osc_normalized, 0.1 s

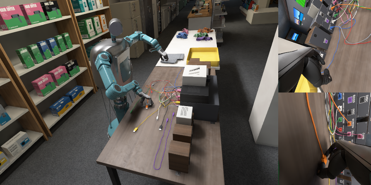R 404 -262 1, 15 -61 -78, 97 24 0, 13, tips 17 27 106, 17 67 108, 7 44 74. L 430 374 163, 13 24 -96, -89 46 0, 8, tips 17 -30 107, 18 -64 108, 6 -43 74. Base. Camera 802 -1279 830, -34 78 -52, 94 33 -12

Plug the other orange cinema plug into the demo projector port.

[0.000, 0.000, 0.006, 0.000, 0.000, 0.000, 0.80, 0.000, 0.011, 0.000, 0.007, -0.006, 0.004, 0.000, 0.000, 0.000, 0.000, 0.000, 0.000, 0.000, 0.000, 0.000, 0.83, 0.000, 0.000, 0.000, 0.000, 0.000, 0.000, 0.000, 0.000, 0.000, 0.000, 0.000, 0.000]
